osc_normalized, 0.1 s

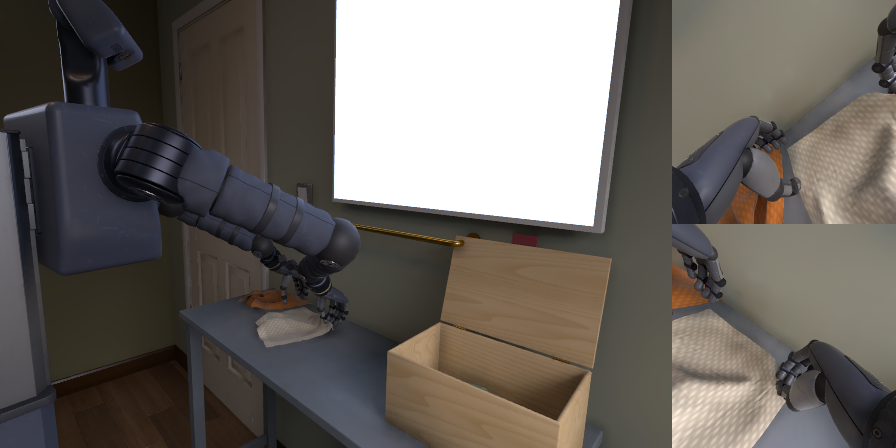R 617 -97 38, 3 14 -99, 100 -5 2, 0, tips 16 44 121, 21 59 124, 5 58 124, -13 56 122, -27 57 109. L 666 90 48, 4 -1 -100, -97 23 -4, 54, tips 15 -12 124, 21 -81 125, 4 -81 126, -12 -81 121, -28 -83 109. Camera -224 -815 506, 77 62 -15, 63 -77 1

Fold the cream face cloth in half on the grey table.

[0.000, 0.000, 0.000, 0.000, 0.000, 0.000, 1.00, 0.000, 0.000, 0.000, 0.000, 0.000, 0.000, 0.000, 0.000, 0.000, 0.000, 0.000, 0.000, 0.000, 0.000, 0.000, 0.001, -0.005, -0.013, 0.000, 0.000, 0.000, -0.12, 0.000, 0.000, 0.000, 0.000, 0.000, 0.000, 0.000, 0.000, 0.000, 0.000, 0.000, 0.000, 0.000, 0.000, 0.000]
